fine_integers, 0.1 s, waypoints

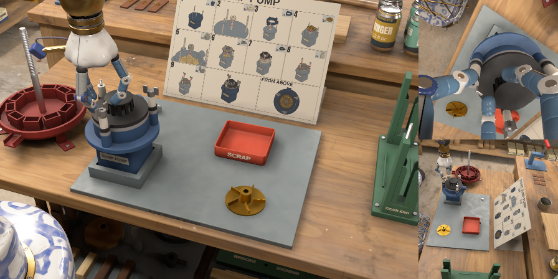R 422 -17 1017, 1 0 -100, 100 0 1, 35, tips 0 -22 145, 23 14 147, -23 14 146. Base. Camera -247 -452 1530, 75 24 -62, 31 -95 1
42239,-1695,101738,22205,22106,99,3480,0,-2242,14469,2299,1361,14676,-2328,1383,14635,0,0,0

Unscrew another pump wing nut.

41156,-2889,101338,23146,21114,92,3866,0,-2778,14675,2247,1303,14591,-2321,1345,14635,-9,-5,-3
